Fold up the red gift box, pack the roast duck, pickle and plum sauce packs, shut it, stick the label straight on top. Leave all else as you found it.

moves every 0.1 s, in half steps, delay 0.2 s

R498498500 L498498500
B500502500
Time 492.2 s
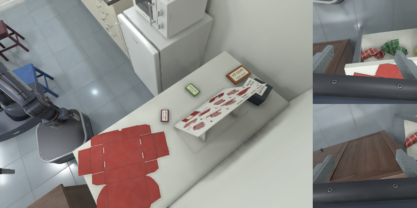C566 R295701247500600500592500539110e233603274 L363703315500600500592500539110e321593357

B500506499
R498500502 B500512498
B500519497
B499526496
B499531495
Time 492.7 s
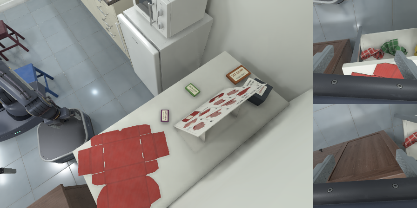C566 R299701248500600500592500539110e237603276 L367703316500600500592500539110e326593359

B499537495
B500542494
B500548493
L500500502 B499552492
B499557492
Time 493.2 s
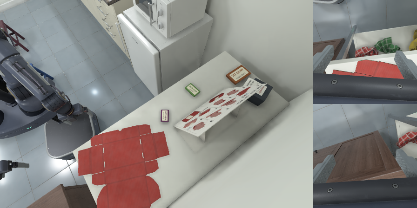C566 R316701256500600500593500537110e255603284 L386703322500600500593500537110e345593365

B499560491
B500563491
B500566490
B499569490
B499572489
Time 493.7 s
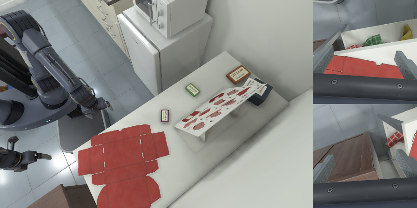C566 R343701266500600500594500534110e283603297 L416703330500600500594500534110e377593375

B499573489
B499575489
B499575489
B500573489
B500572489
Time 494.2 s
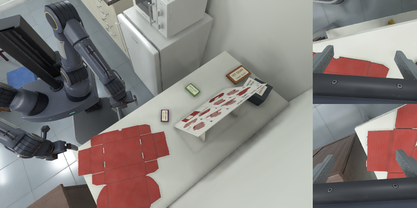C566 R377701278500600500595500530110e318603311 L452703339500600500595500530110e414593385

B499570490
B499570489
B499567490
B500564491
B500559491
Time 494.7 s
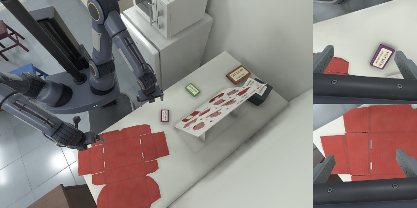C566 R409701287500600500597500526110e351603323 L486703346500600500597500526110e451593393

B499556491
B499551492
B499547494
B500542494
B500536495
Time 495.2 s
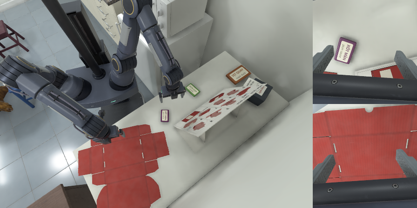C566 R434701294500600500597500523110e377603331 L513703350500600500597500523110e479593398

B499530495
B499524496
B500518497
B500512499
hold
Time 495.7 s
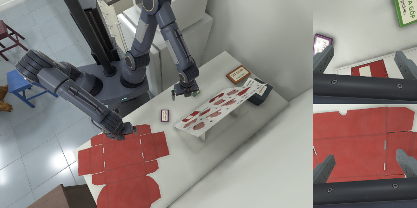C566 R447701297500600500598500521110e391603335 L527703352500600500598500521110e494593401

hold
hold
hold
hold
R491494489498484498490 L479492462500516500460
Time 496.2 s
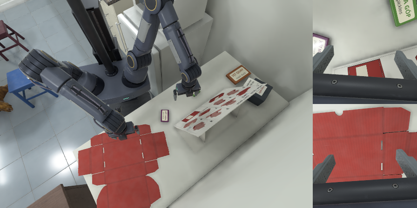C566 R448701297500600500598500521110e392603335 L528703352500600500598500521110e495593401

R481490474498468496500 L456486423500532498460
R476488467498464496500 L444486410498538498460
R478488469498464496500 L441486421498538498500
R478486471498462496500 L437486435498538498461
R478488471497462494500 L431486446498538498500
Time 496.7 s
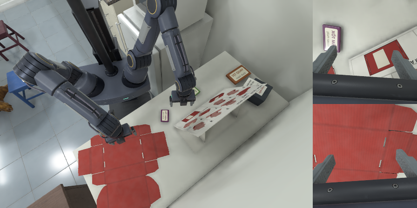C566 R445699291502600499589498545100e387603332 L518701334501600500600499495084e498594394

R478488471497462494500 L426486455498538498500
R478488471498462496500 L424486461498538498500
R478486471498462496500 L421486466498538498500
R478488471498464496500 L420486472500538500500
R478488471496464497500 L418486474500538500500
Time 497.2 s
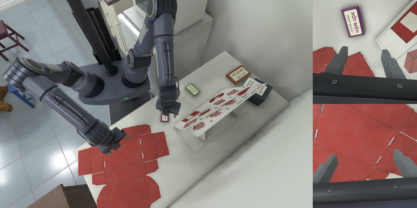C566 R439696282507600499567496574100e379604328 L499697322502600498592497461060e497595388

R478488471498462496500 L418486474498538498500
R478488471498462496500 L419486478498538498500
R478490471498464496500 L419486480498538500500
R480490472497464494500 L417486480498538500500
R478488471497462494500 L415486481500538498500
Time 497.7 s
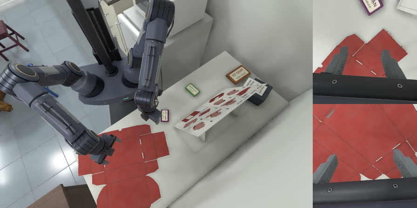C566 R434693274511599499538496593100e373607323 L477694315502600496572496431060e496595382

R478488471498462496500 L413486483500538498500
R480488472498462496500 L414486487498538500500
R480488472496462497500 L412486491498538500500
R478488473496464497500 L411486495498538498500
R478488473498464496500 L409486498498536498500
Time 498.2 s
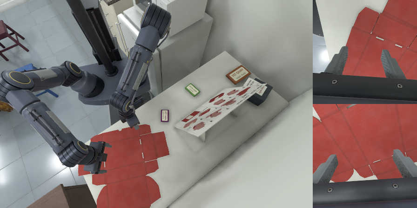C566 R429691265515599502502498600100e367610319 L454690310502600494543494410060e491596372

R480488472498464496500 L413486499500534498500
R488492485498478496500 L448492501500522500500
R496496497
R502498502500500500500 L501498504
hold
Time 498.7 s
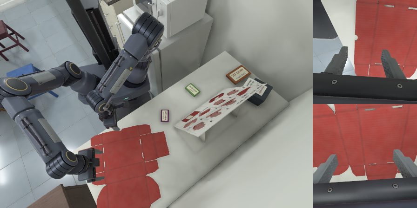C566 R425689260518598504479500598100e365613316 L437688309502600493520493402060e486597365

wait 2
L500500502
R501496504
hold
L501498504
hold
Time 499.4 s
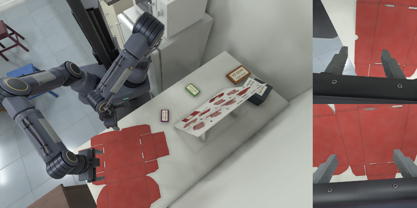C566 R425688260517598504479500598100e365613316 L438688309501600493521493402060e486597365

hold
hold
R498502502 L500502502
R499512504e500514500 L500512502e501516496
R500526502e500530500 L500526502e501532496
R500538502e502542498 L498540502e501542496
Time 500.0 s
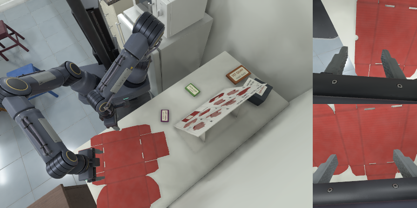C566 R425689260517598504479500598100e365614316 L438689309501600493521493402060e486598365

R500548502e501546496 L498548500e499544494
R498552502e501546496 L500552502e499544494
R498546502e502544498 L500546502e499542496
R500538502e500542498 L500538502e500540498
R500536502e500542498 L500536502e500540500
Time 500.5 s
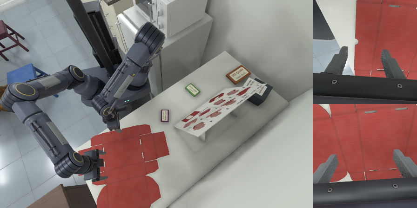C566 R425701260517598504479500598100e365625315 L438701309501600493521493402060e486609364

R500534502e502540500 L500536502e500540500
R500538502e502542500 L498540502e500542498
R500540502e500542498 L498540502e500542498
R498538502e500542498 L500538502e500540500
R498538502e500542500 L500538502e500542500
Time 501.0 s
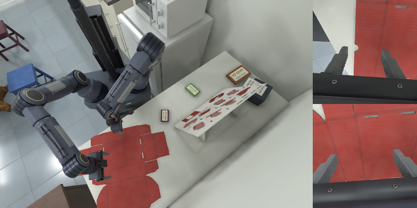C566 R425712260517598504479500598100e365636315 L438712309501600493521493402060e486620364

R500534502e502542500 L500534502e500542502
R500524502e502538502 L500524500e502538504
R500510502e500522500 L500510502e500522502
hold
hold
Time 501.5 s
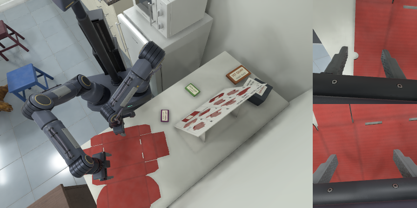C566 R425721260517598504479500598100e365646316 L438720309501600493521493402060e486630365

hold
hold
R498528500 L496524499
R496552499 L494546497
R496552499 L498544496
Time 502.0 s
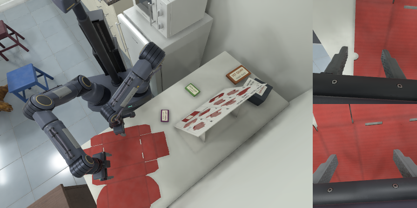C566 R425721260517598504479500598100e365646315 L438721309501600493521493402060e486630364

R498536500498500500500 L500530500
R498522502 L500516502498500500500
L500506500
hold
hold
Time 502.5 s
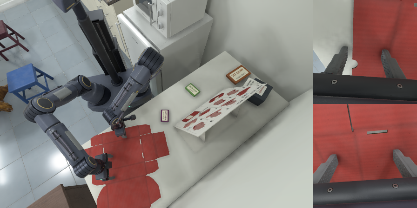C566 R424729259517598504479500598100e365648313 L437729309501600493521493402060e485632360

L502506488
L505508475
L505508475
L504506481
L502498488
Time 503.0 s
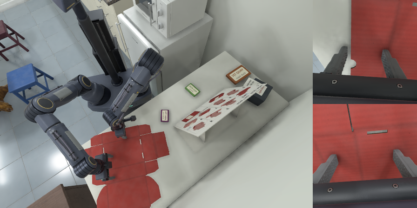C566 R424729259517598504479500598100e365648313 L437729307501600495520495402061e485633358

L503490490
L502476488
L502466484
L503464475
L504466467
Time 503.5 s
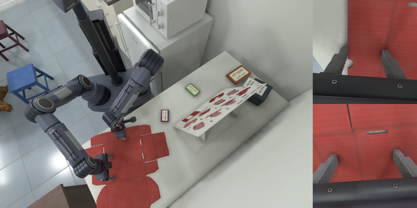C566 R424729259517598503480500598100e365648313 L438727306501600495520495402061e485632359

L505466457
L507470463496500501488
L509470463486500498500
L507476463475500493476
L507488461469500492500
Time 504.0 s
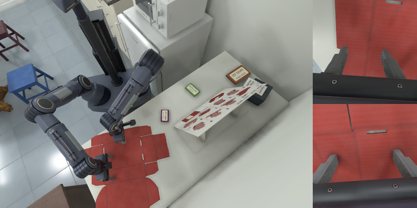C566 R424729259517598503480500598099e365648313 L439719297501600491520491402060e485632359

L509502459467500494483
L509518463467498494500
L505522475469498494490
L503494520476490499500
L504458566485482506484
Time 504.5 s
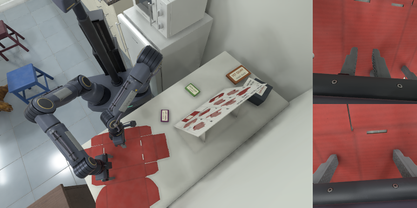C566 R424729259517598503480500598099e365648313 L442719286508593464520463409019e482630361

L517452589487474512500
L529468587490470513500
L542492579490468515500
L554510574490468517500
L560522561492468517500
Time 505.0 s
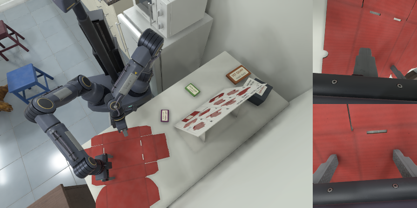C566 R424729259517598503480500598099e365648313 L446712304510587452541453422000e488624386

L562530546492468515500
L568542530492468517500
L568550511492468517500
L558550482490468517500
L541544460490472517500
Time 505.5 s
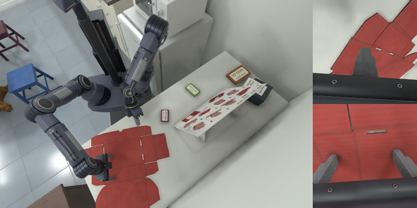C566 R424729259517598503480500598099e365648313 L463720316511585448569456443000e492624399

L522526469495482511500
L507508489
hold
hold
L481496496508512497540
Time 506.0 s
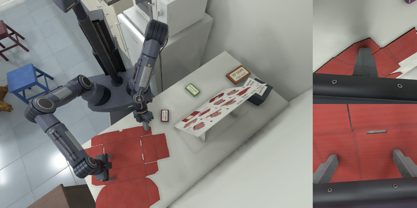C566 R424729259517598503480500598099e365648313 L471727311512583446581461457000e491624392

R499524506 L463492495515524494540
L451490496519530493540
R499526506 L451488496521532493540
L453488498521532493540
R499528506 L453488498521532493532
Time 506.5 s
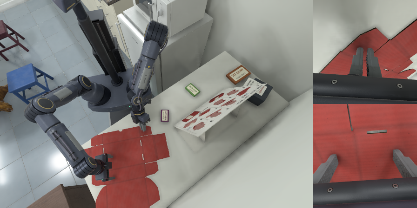C566 R424729259517598503480500598099e365648313 L463726310506588454571464440021e491625388

L453490498521530493500
R499530506 L453490498522530495500
L455490498520530495500
L457488497519530493500
L458488499519528493500
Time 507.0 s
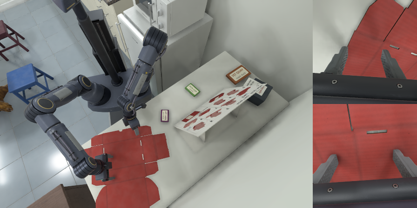C566 R424729259517598503480500598099e365648313 L451723309501596471549475416060e490626378

L456490500522530495500
L459502497520528495500
L463518495517526494500
L477538493512516496500
L493550493
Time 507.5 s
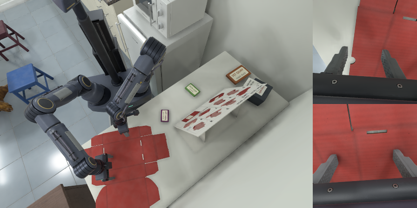C566 R424729259517598503480500598099e365648313 L440722308501599490523490403060e486630365

L501536496
hold
hold
L502506488
L505506477
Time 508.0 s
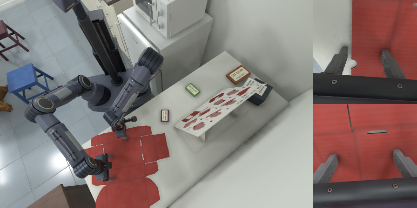C566 R424729259517598503480500598099e365648313 L438729307501600494518494402060e485632359

L505506475
hold
L502500488
L502492488
L502486488
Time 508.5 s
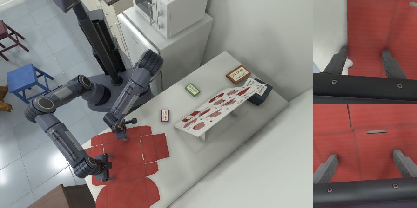C566 R424729259517598503480500598099e365648313 L438729305501600496518496402061e485633357

L502480486
L502476484
L503472479
L502472471
L504470465
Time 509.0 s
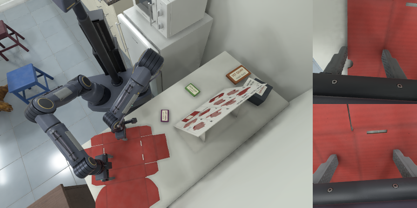C566 R424729259517598503480500598099e365648313 L439726305501600496518496402062e485632359

L505470459
L506472465494500499488
L505472463484500498500
L507476463473500495476
L507488461469500494500
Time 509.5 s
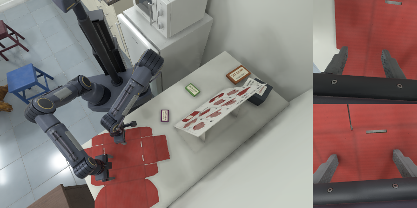C566 R424729259517598503480500598099e365648313 L440719296502600491518491402060e485632359

L507504459467500494480
L507520461467498494500
L507522475469498496490
L505494520476490501500
L506458564485480506484
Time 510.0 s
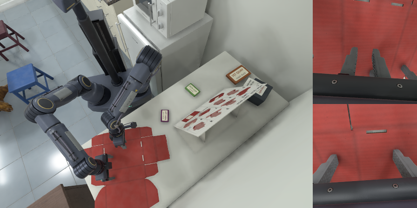C566 R424729259517598503480500598099e365648313 L442719285507593464517463409019e482630361

L517452587487474512500
L532468589490470513500
L547492581492470515500
L556508572492468517500
L562522559492468517500
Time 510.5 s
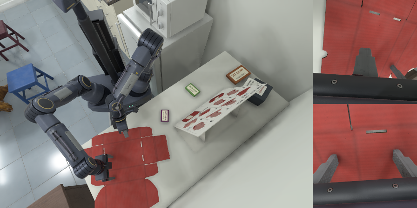C566 R424729259517598503480500598099e365648313 L447712303509587452539453421000e488624386

L566532546492468517500
L568542530492468517500
L566548510492468517500
L556550481492468517500
L541546458492470517500
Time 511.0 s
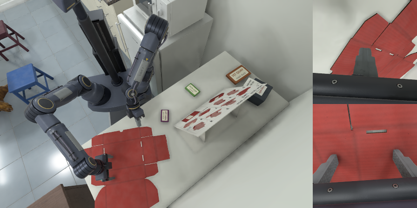C566 R424729259517598503480500598099e365648313 L464720315510584447567455441000e492624399

L520526467493482511500
hold
hold
hold
L484498498509512495540
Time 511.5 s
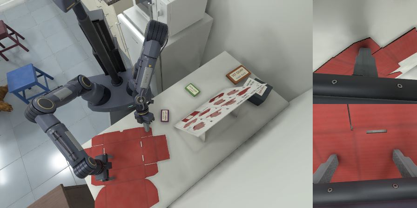C566 R424729259517598503480500598099e365648313 L472727309510583445581461456000e491624391

L465494496517526492540
L453492498521532493540
L456490500521532493540
L456490500521532493540
L456490500521532493540
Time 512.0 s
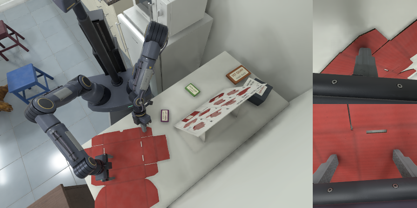C566 R424729259517598503480500598099e365648313 L465726309505589454570464438000e491625388

L458492501521530493540
L460492501519530493528
L458490501521530493500
L458490501521530493500
L458492501521530493500
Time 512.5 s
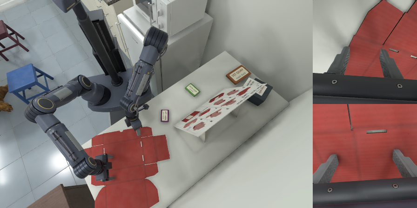C566 R424729259517598503480500598099e365648313 L454724309500596472546475415060e490626379

L454494500519530493500
L435498494517528494500e481520434
L418504488516524496500e468524423
L405512484510514497500
L401520482
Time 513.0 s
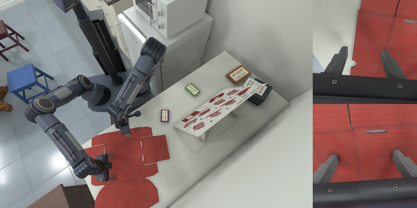C566 R424729259517598503480500598099e365648313 L440723308501599490520490403060e485630363

L421530484500500500500
L454536484
L481526478
L499508474
L501508478
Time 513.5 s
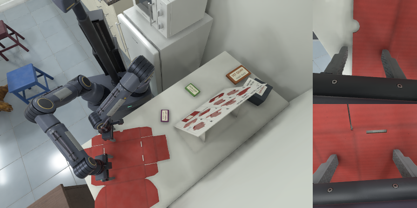C566 R424729259517598503480500598099e365648313 L421729303502600494516493401061e474636350

hold
hold
L502500486
L502490486
L504478481
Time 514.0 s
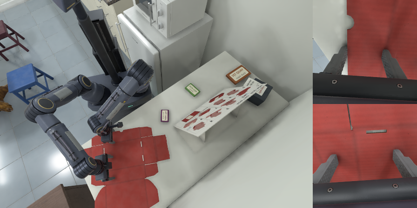C566 R424729259517598503480500598099e365649313 L420729301501600496515496401062e474637348

L503468477
L504464469488498500500
L505466463482498500500
L506478467484498500500
hold
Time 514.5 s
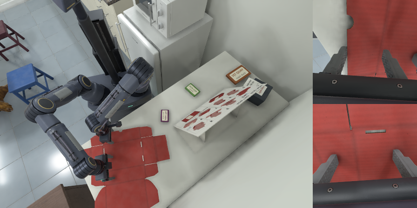C566 R424729259517598504480500598099e365649313 L420722299502600492516492402062e474635351

hold
hold
hold
hold
L495514525502500500500
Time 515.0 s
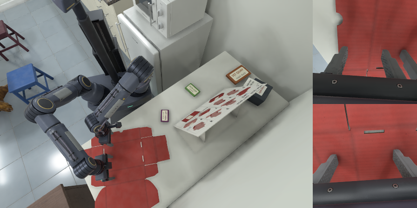C566 R424729259517598503480500598099e365648313 L421722296502599488516488402060e474635351

L491530543506500501500
L494538533
L499534510
L501520492502500500500
L502508484
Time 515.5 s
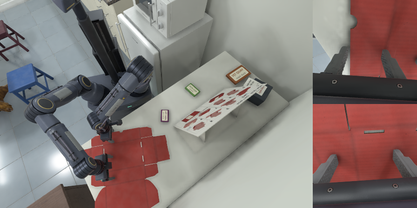C566 R424729259517598503480500598099e365648313 L420729301501600491516490402060e473635351

L504506483
hold
L503498490
L502490488
L504476485492500499500
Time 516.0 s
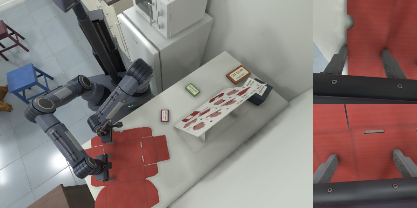C566 R424729259517598503480500598099e365648313 L420729300501600494516493402061e473636349

L504466481490500499500
L505462475486500498500
L506462471482500498490
L508464465477500497500
L507470463475500497500
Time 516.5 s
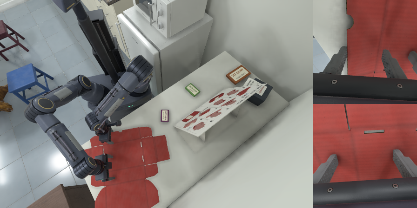C566 R424729259517598503480500598099e365649313 L420721298502599487516487402062e474634353

L506484469482500498500
L504496483490500499500
hold
L501498496
hold
